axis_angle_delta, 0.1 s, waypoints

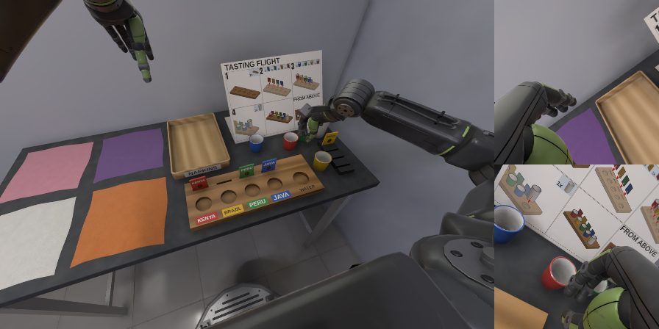R 492 -362 129, 0 -1 -100, 100 -6 0, 13, tips 15 33 125, 24 61 126, 7 61 125, -10 40 66, -21 39 60. L 588 51 372, 0 0 -100, -100 0 0, 96, tips 15 12 123, 21 -106 124, 4 -106 125, -13 -107 122, -28 -104 102. Base. Head -18 50. Camera 97 -26 552, 61 -20 -77, -31 -95 0

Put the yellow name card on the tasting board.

right position: 0.7 -5.6 -0.1; rotation: 0.08 -0.14 0.99 2.0; gripper: 1.3; thumb: -0.1 -0.1 0.0; index: 0.0 0.0 0.0; middle: 0.0 0.0 0.0; ring: 0.0 0.0 0.0; little: 0.0 0.0 0.0
left position: 0.0 0.0 0.0; rotation: -0.65 -0.76 0.04 0.1
base: 0.0 0.0 0.0
head: -0.2 0.1
